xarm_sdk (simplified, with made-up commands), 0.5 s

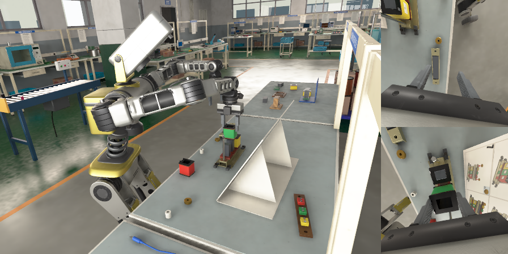R 458 123 153, 0 0 -100, 94 -34 0, 54. L 380 369 192, 0 0 -100, -87 50 0, 64. Base. Camera 467 -997 612, -16 91 -37, 99 15 -6
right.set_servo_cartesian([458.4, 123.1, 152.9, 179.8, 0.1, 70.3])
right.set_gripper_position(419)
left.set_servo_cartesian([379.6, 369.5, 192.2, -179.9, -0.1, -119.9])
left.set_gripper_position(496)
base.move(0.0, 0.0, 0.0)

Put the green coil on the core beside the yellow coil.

right.set_servo_cartesian([458.5, 122.5, 148.5, 179.8, 0.2, 70.3])
right.set_gripper_position(340)
left.set_servo_cartesian([379.4, 369.3, 192.1, -179.9, -0.1, -119.9])
